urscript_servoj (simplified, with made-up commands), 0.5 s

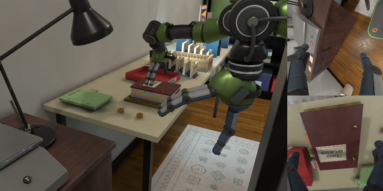R joints 33 -9 91 -39 -78 -93, 313 -437 904, 0 0 -100, 39 92 0, 126, tips 0 -96 132, 12 96 133, -12 96 133. L joints -14 -49 136 1 -91 14, 232 219 1026, 59 -1 -81, -81 0 -59, 126, tips 0 75 145, 12 -74 147, -12 -74 147. Torso joints 838. Base. Camera 306 674 1286, 6 -92 -39, -100 -8 3
right: servoj([0.5800, -0.1592, 1.5898, -0.6882, -1.3567, -1.6241])
right: rq_move(0)
right: set_thumb([0.000, -0.096, 0.132])
right: set_index([0.012, 0.096, 0.133])
right: set_middle([-0.012, 0.096, 0.133])
left: servoj([-0.2509, -0.8602, 2.3743, 0.0102, -1.5810, 0.2459])
left: rq_move(0)
left: set_thumb([0.000, 0.075, 0.145])
left: set_index([0.012, -0.074, 0.147])
left: set_middle([-0.012, -0.074, 0.147])
set_torso([0.838])
set_base([0.000, 0.000, 0.0000])

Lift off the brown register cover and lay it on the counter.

right: servoj([0.6079, -0.1457, 1.5482, -0.6525, -1.3160, -1.6468])
right: set_thumb([0.000, -0.081, 0.140])
right: set_index([0.012, 0.083, 0.139])
right: set_middle([-0.012, 0.083, 0.139])
left: servoj([-0.2526, -0.8597, 2.3744, 0.0099, -1.5817, 0.2475])
set_base([0.000, 0.000, -0.0002])
